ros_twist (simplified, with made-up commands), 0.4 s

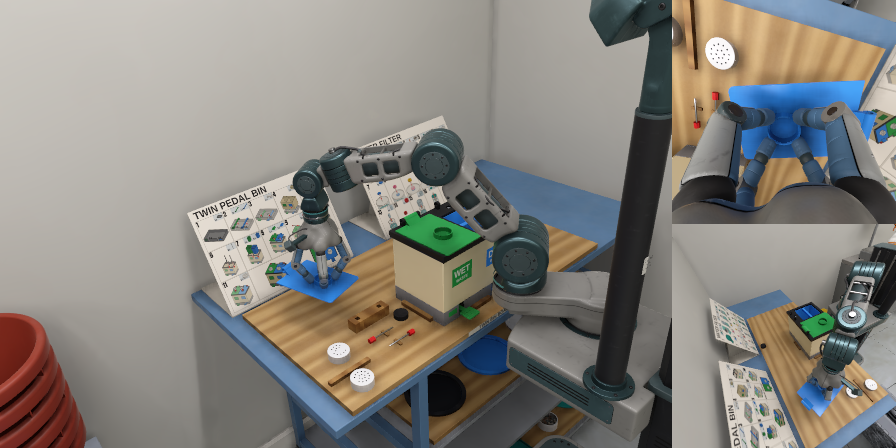R 568 361 146, 1 1 -100, 85 -52 0, 39, tips 0 -29 157, 29 0 157, 0 29 157, -29 0 157. Base. Camera -431 1003 926, 72 -50 -48, -61 -79 -10

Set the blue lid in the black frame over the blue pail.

twist: {linear: {x: -0.075, y: -0.159, z: 0.211}, angular: {x: 0.00, y: 0.01, z: -0.13}}
gripper: {position: 0.024}
thumb: {thumb_x: 0.000, thumb_y: 0.000, thumb_z: 0.000}
index: {index_x: 0.000, index_y: 0.000, index_z: 0.000}
middle: {middle_x: 0.000, middle_y: 0.000, middle_z: 0.000}
ring: {ring_x: 0.000, ring_y: 0.000, ring_z: 0.000}
cmd_vel: {linear: {x: 0.000, y: 0.000}, angular: {z: 0.000}}
